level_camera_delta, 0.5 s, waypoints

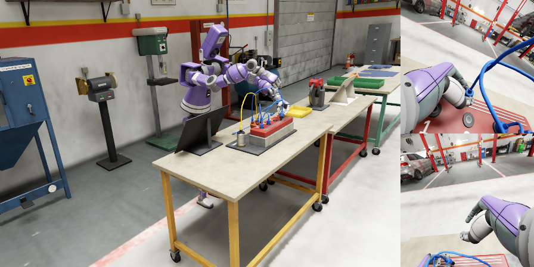R 478 394 1820, 54 76 36, 50 6 -86, 14, tips 15 26 124, 15 67 125, 6 43 74, -10 41 66. L 544 616 1928, -36 58 -73, -92 -12 36, 8, tips 15 -29 124, 16 -60 125, 7 -44 67, -10 -41 59. Base. Camera 791, -2 35 93, 100 7 0

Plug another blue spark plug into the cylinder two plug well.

R493500499500500500501t500500500i500501500m500501500r500500500 L496494500500500500492t501488496i502512496m500500498r500502500 B500500500
